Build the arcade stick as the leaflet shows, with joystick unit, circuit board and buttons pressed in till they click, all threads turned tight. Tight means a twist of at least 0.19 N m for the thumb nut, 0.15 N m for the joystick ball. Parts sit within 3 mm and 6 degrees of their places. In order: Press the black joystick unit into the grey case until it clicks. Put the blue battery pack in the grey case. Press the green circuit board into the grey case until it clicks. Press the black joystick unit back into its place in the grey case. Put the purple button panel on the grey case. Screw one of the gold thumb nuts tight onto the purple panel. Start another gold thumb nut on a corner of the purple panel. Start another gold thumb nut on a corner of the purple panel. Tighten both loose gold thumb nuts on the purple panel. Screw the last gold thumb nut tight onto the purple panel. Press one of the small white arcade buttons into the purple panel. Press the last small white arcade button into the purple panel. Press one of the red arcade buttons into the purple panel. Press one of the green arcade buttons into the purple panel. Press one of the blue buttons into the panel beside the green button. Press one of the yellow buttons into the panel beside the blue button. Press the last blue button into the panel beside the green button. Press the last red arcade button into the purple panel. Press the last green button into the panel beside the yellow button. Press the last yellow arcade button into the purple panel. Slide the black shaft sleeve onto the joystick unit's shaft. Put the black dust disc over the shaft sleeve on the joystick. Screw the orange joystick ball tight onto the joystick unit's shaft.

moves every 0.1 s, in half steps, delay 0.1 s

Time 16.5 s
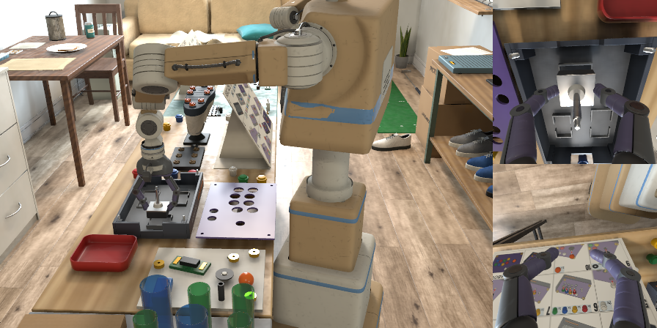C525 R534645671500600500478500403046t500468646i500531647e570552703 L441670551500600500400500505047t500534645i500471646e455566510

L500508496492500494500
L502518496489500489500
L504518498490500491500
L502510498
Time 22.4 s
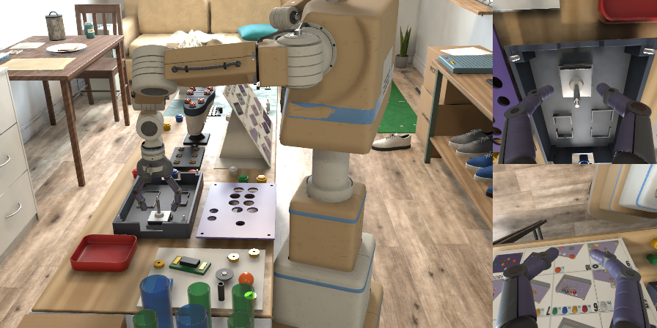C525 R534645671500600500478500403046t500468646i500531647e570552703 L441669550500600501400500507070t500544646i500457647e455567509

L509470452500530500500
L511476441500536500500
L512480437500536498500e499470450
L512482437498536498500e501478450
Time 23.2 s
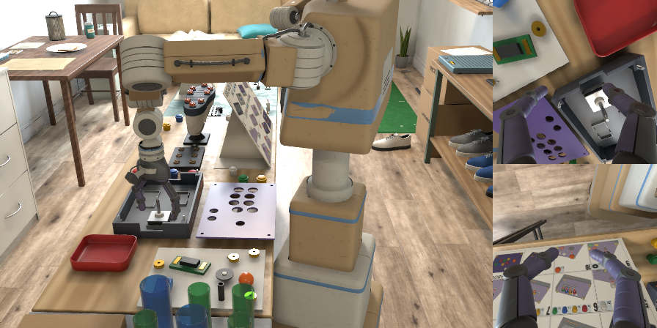C525 R534645671500600500477500403046t500468646i500531647e570552703 L444660528500600501415500552081t500549646i500452647e455558487

L512494435498536498500e515508443
L510494436500536500500e521510441
L512498435500536500500e521502441
L514502435500538500500e523500449
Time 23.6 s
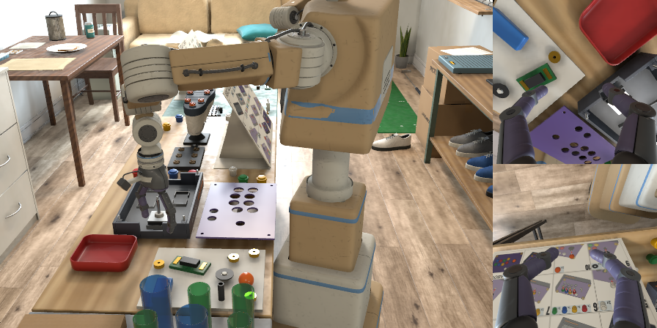C525 R534645671500600500478500403046t500468646i500531647e569552703 L446660514500600500432500573081t500549646i500451647e459559473

L512502437500538500500e525504447
L510504436500536500500e529514448
L512506435498536500500
L512508437498536500500
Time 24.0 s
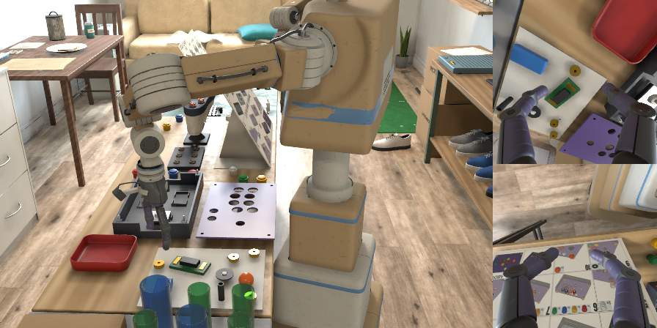C525 R534645671500600500477500403046t500468646i500531647e569552703 L448661501500600500454500589081t500549646i500451647e465560461

L512508439500538500500e535514456
L510510438500538500500e537516456
L512512437500536500500
L512514439500536500500
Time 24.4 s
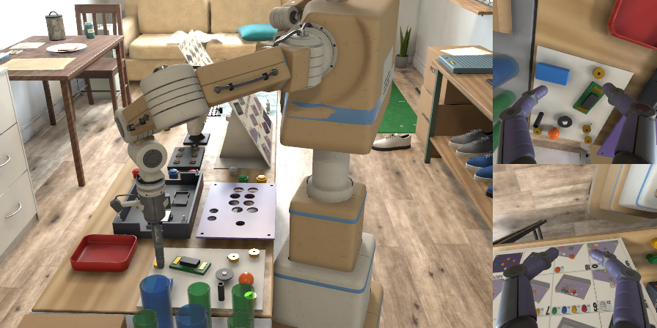C525 R534645671500600500478500403046t500468646i500531647e569552703 L451664486500600500482500598081t500549646i500451647e474563449

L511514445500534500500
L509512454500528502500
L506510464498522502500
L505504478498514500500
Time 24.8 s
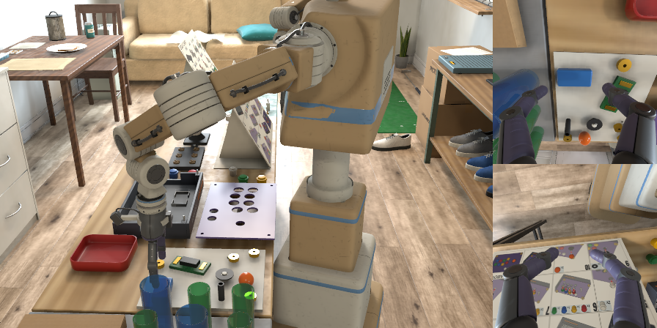C525 R534645671500600500477500403046t500468646i500531647e569552703 L452666477500600500501500600081t500549646i500451647e479563444

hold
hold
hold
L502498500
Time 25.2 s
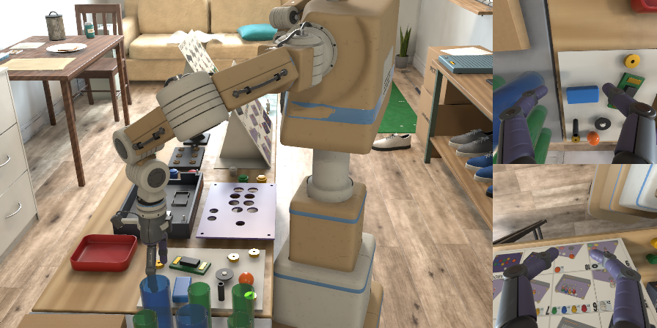C525 R534645671500600500477500403046t500468646i500531647e569552703 L452667475500600499506501600081t500549646i500451647e480564443

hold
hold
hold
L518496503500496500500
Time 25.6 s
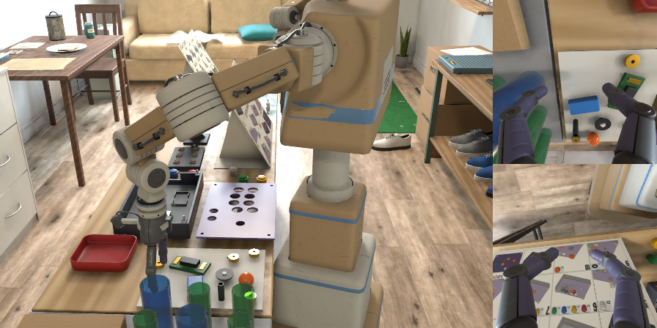C525 R534645671500600500478500403046t500468646i500531647e569552703 L452667475500600499506501600081t500549646i500451647e480564443

L534498506502492502500
L548498507502490502500
L556498507500488500500
L554498509500488500500
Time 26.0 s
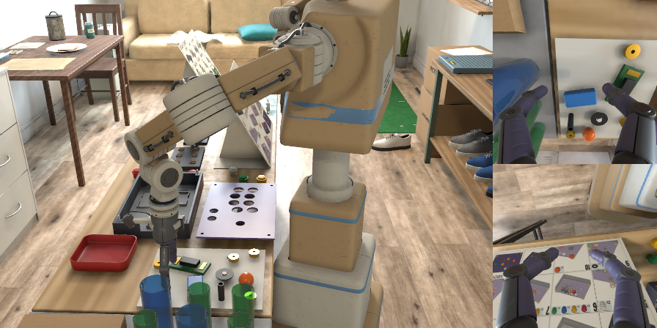C525 R534645671500600500477500403046t500468646i500531647e569552703 L461667476500600500499500600081t500549646i500451647e484564440

L552500509500488500500
L544498507500490500500
L534498504500492500500
L520498503
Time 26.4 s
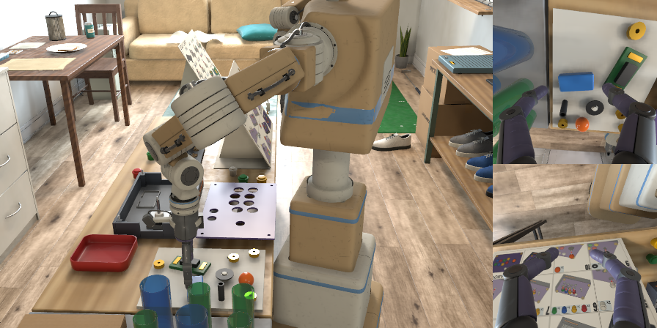C525 R534645671500600500477500403046t500468646i500531647e569552703 L469667478499600500492500600081t500549646i500451647e487565439

hold
hold
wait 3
L504498500
L504498502
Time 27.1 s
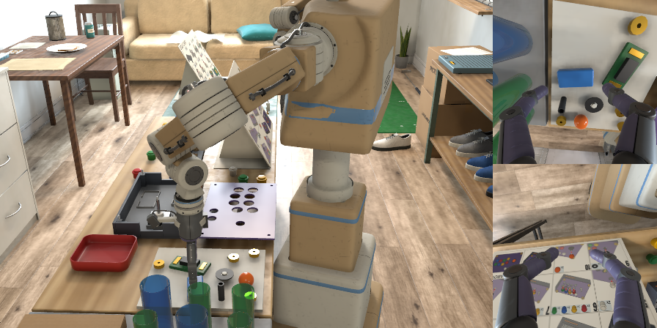C525 R534645671500600500478500403046t500468646i500531647e569552703 L470667478500600500491500600081t500549646i500451647e487565438

hold
hold
hold
L502516498
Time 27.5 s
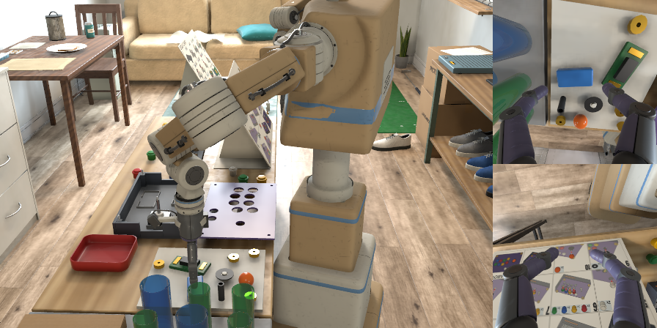C525 R534645671500600500477500403046t500468646i500531647e569552703 L471667478500600500491500600081t500549646i500451647e487565438

L502536498
L500544498
L500542500e487522511
L502530500502498500500e496520506
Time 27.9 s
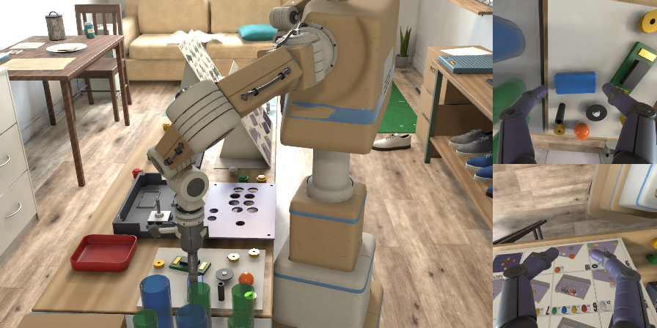C525 R534645671500600500477500403046t500468646i500531647e569552703 L470675478500600499491501600081t500549646i500451647e484567440

L504516500
L502504500
hold
hold
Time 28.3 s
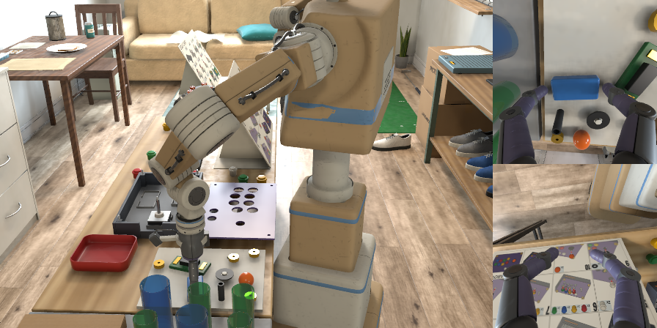C525 R534645671500600500477500403046t500468646i500531647e569552703 L470679478500600500490500599081t500549646i500451647e484570441

hold
Lt500494500i500504500
L502498500
Li500504500
Li500504500
Lt500499500i500505500
